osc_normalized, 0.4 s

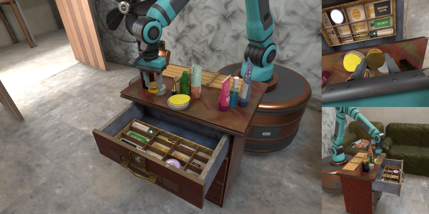R 784 -74 712, 0 0 -100, 34 -94 0, 51. Camera 1217 555 1152, -47 -65 -59, -77 63 -8

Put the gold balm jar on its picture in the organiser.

[0.376, 0.313, -0.418, 0.000, -0.002, -0.005, 0.14]
